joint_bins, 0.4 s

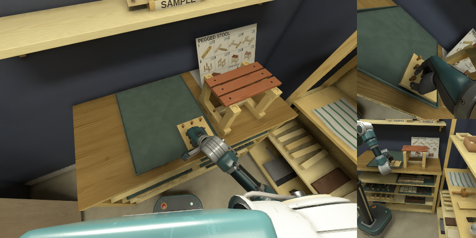R joints -11 32 -28 123 6 -58 24, 387 -92 916, 7 2 -100, 95 31 8, 12, tips 15 27 125, 15 66 126, 6 43 74, -10 40 66, -21 39 60. Torso joints 878. Base. Head -4 59. Camera 119 -8 1584, 51 -3 -86, -7 -100 0

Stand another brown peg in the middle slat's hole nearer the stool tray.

128 128 128 128 128 128 128 0 128 135 129 129 120 128 128 128 128 128 128 128 128 128 128 128 128 128 128 128 128
